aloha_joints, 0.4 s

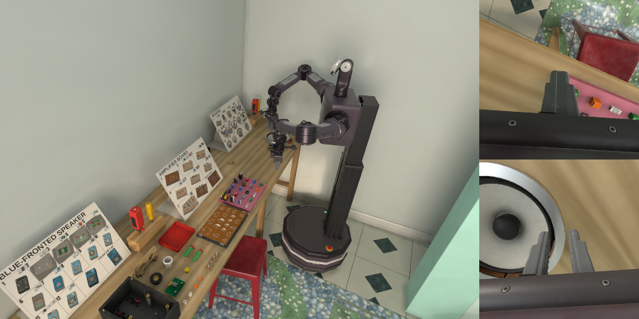R joints 114 57 -125 111 -71 7 -77, 440 -280 932, -1 0 -100, 62 -78 -1, 22. L joints 115 54 -125 128 -70 4 -17, 361 213 934, -3 0 -100, -4 100 0, 0. Torso joints 745. Base. Camera 376 1658 1964, 12 -82 -57, -99 -16 3
[2.002, 0.939, -2.173, 2.240, -1.229, 0.073, -0.296, 0.00, 1.982, 0.990, -2.190, 1.938, -1.241, 0.114, -1.342, 0.20, 0.745, 0.000, 0.000, 0.000]

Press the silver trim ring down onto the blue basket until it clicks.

[1.881, 0.670, -1.992, 2.175, -1.210, 0.142, 0.445, 0.00, 1.982, 1.073, -2.177, 2.001, -1.271, 0.072, -1.116, 0.20, 0.745, 0.000, 0.000, 0.000]
